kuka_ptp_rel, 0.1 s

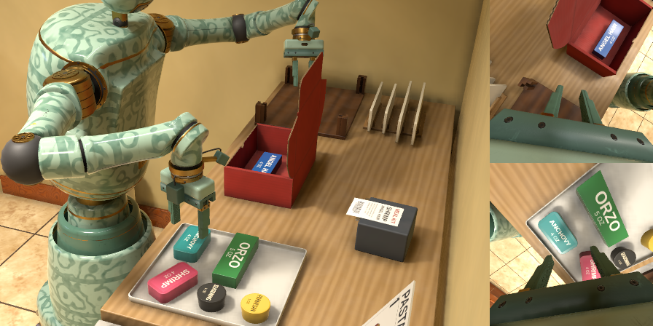R joints 111 79 -93 117 129 -111 8, 444 -387 96, 1 1 -100, 92 -40 0, 70. L joints 88 57 -53 98 136 -114 5, 552 270 178, 13 -41 -90, -96 -29 0, 32. Torso joints 208. Base. Camera 830 -1368 832, -23 84 -49, 96 27 2

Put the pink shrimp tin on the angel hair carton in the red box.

R: PTP_REL {A1 -0.76, A2 2.02, A3 0.58, A4 -2.44, A5 -0.40, A6 0.08, A7 -3.70}
R: GRIP(73.3)
